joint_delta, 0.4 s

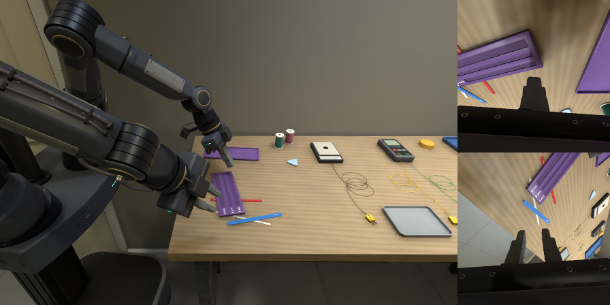R joints -4 24 -1 108 17 23 7, 528 -120 133, 44 43 -79, 24 79 56, 24. L joints 124 -61 110 108 75 35 -59, 535 141 50, 43 -5 -90, 12 99 0, 0. Torso joints 514. Camera 614 -520 515, -10 84 -54, 99 12 0

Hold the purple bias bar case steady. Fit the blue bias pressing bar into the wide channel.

R316626383395277509499500
